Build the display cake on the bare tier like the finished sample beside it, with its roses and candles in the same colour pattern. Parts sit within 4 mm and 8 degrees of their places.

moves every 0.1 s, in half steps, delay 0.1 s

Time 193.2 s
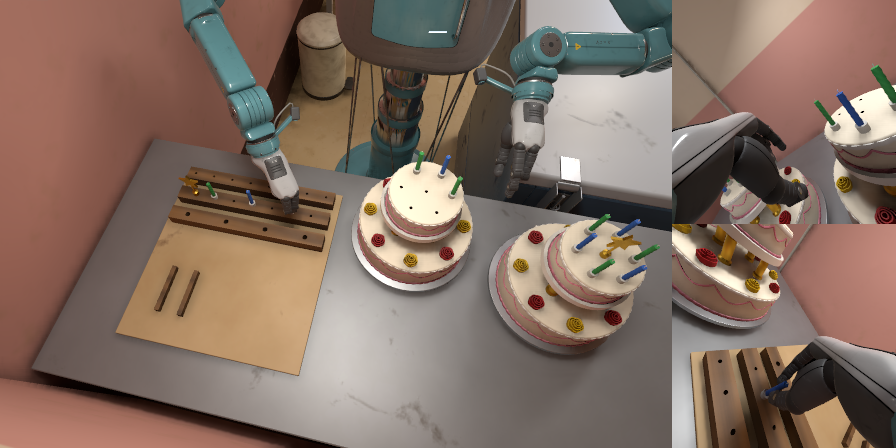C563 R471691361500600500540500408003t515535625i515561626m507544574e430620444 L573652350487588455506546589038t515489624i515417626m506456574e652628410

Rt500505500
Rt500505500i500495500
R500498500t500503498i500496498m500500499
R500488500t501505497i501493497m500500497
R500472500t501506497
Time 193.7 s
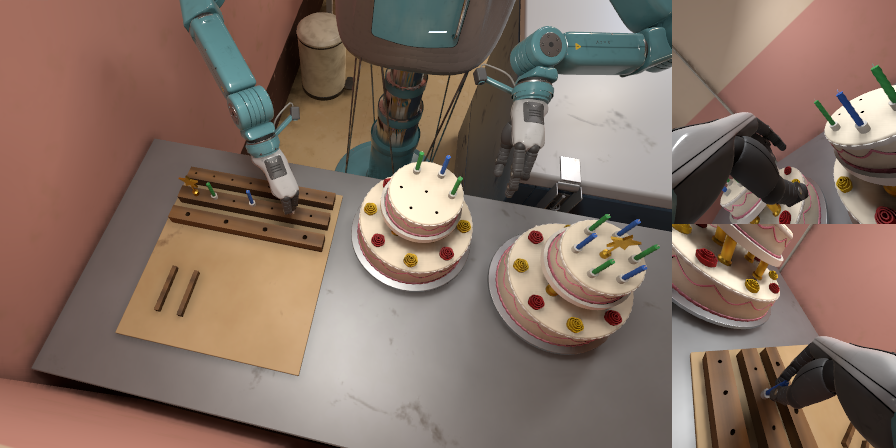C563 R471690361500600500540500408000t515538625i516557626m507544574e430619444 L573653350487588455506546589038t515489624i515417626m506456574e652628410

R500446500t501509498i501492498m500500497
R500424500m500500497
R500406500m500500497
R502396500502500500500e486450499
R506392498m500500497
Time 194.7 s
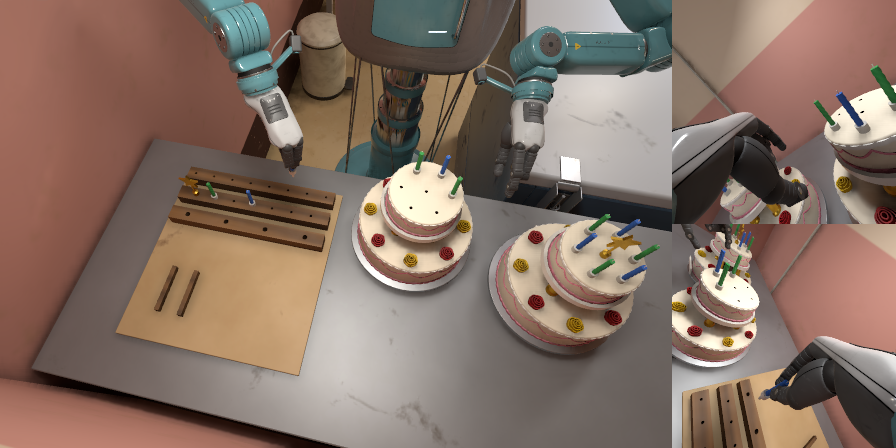C563 R480645359500600499545500411000t515538625i516557626m507544566e429600439 L573653351487588455506546589038t515489624i515417626m506456574e652627410

R587434484500480498500e544466447
R589436482498480500500e548468449
R592442480498480498500e556474448
R596450481498480498500e562476448
R600464481498482498500
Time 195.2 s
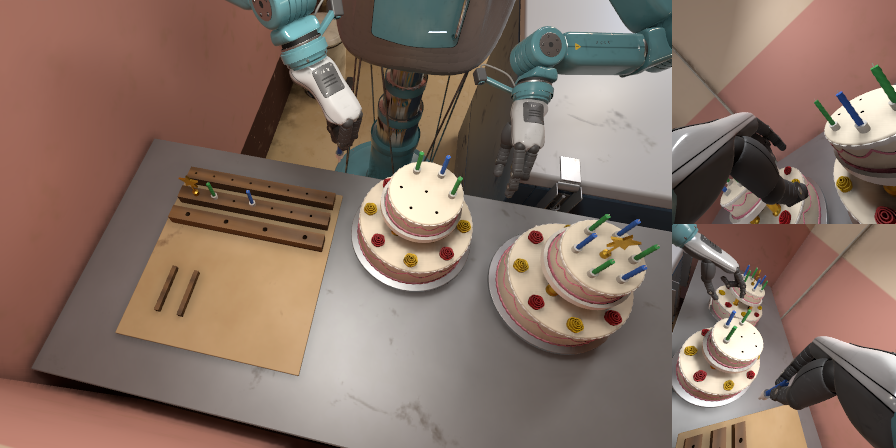C563 R504628354502600499561498421000t515538625i516557626m507544565e442592425 L573652350487588455506546588038t515489624i515417626m506456574e652628410

R602480481498482498500
R589504482498484500500
R569528487498488500500
R539554493
R514568497
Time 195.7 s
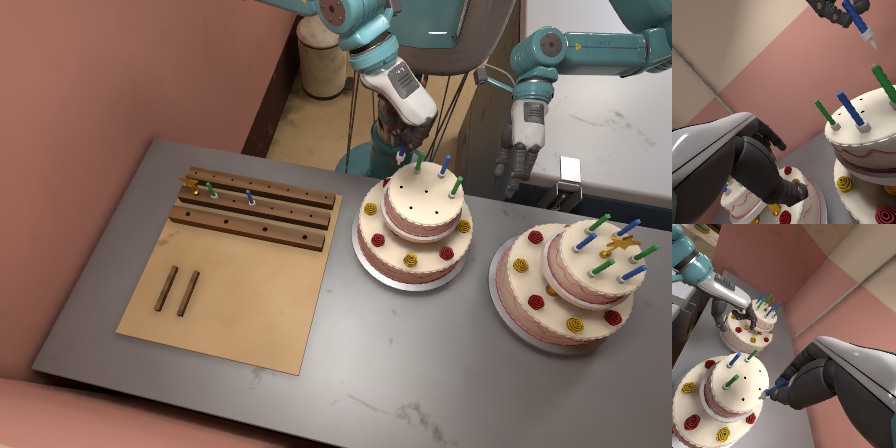C563 R527628350502600498571497430000t515538625i516557626m507544565e457594416 L573652350487588455506546589038t515489624i515417626m506456574e652628410

R502560498e498524502
R500540500e498514502
R500518500
hold
hold
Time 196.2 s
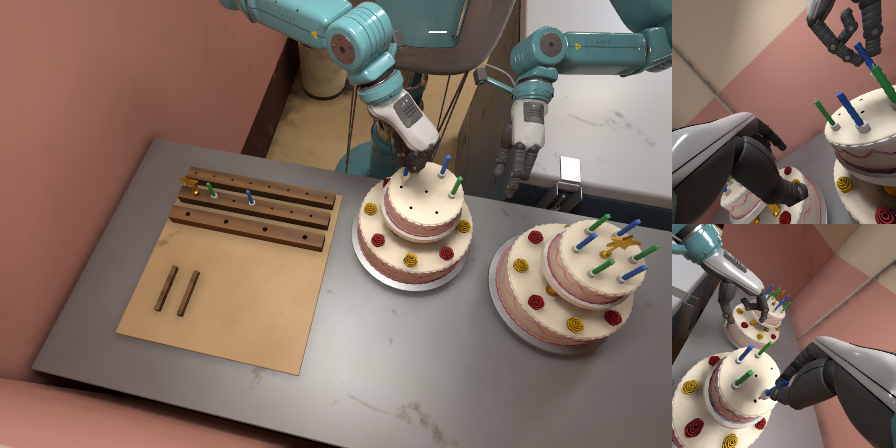C563 R527639350502600498571497430000t515538625i516557626m507544565e457598416 L573652351487588455506546588038t515489624i515417626m506456574e652628410

R498506500
R498512502500500498500
R498516502
R498516502
R500518500
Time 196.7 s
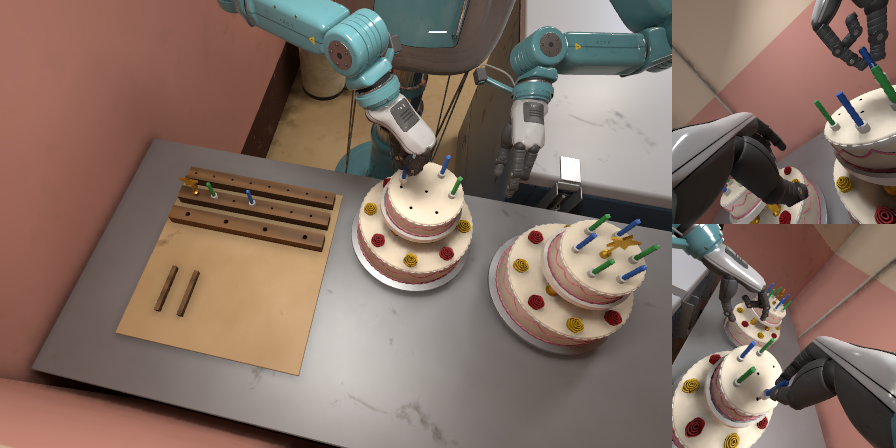C563 R527642350503600498571496430000t515538625i516557626m507544565e456600417 L573653350487588455506546589038t515489624i515417626m506456574e652628410

R500518500
R500518500
R500518500
R500518500
R500516500
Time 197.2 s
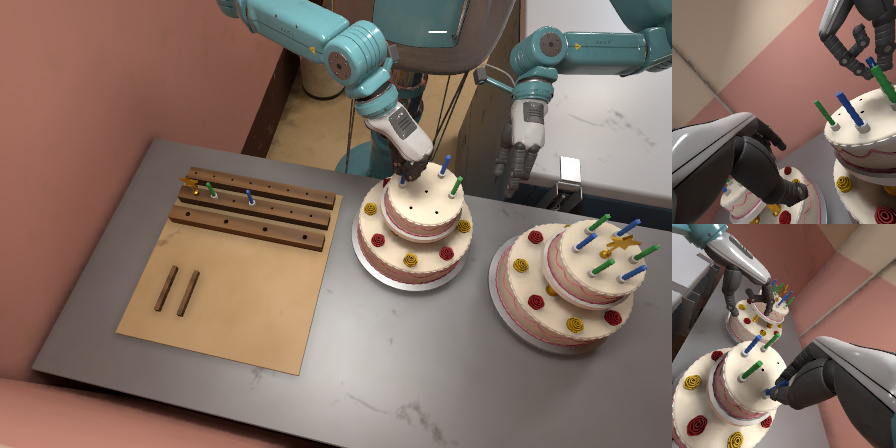C563 R527646350503600498571496430000t515539625i516557626m507544565e456603417 L573652351487588455506546589038t515489624i515417626m506456574e652628410

R500510500
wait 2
Rt501506498i501493498
Rt500502499i500498499
Rt500499500i500501500
Rt500499500i500502500
R500492500t500498500i500502500
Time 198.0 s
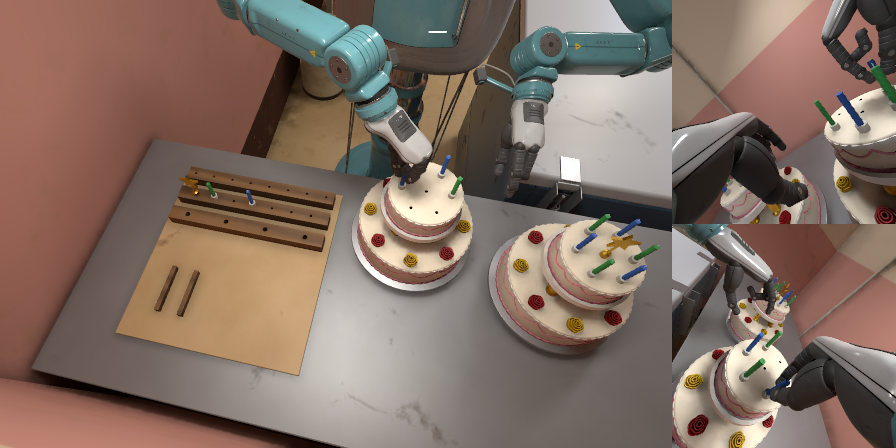C563 R527648350503600498571496430000t515537625i516558626m507544565e456603417 L573653351487588455506546589038t515489624i515417626m506456574e652628410

R498474500t500497500i500502500 L500500500
R494452502t500494500i499505500m500500501
R486440503m500498503
R461448507500502500500m500498504
R435468514500506500500i500501500m500498504e452482525
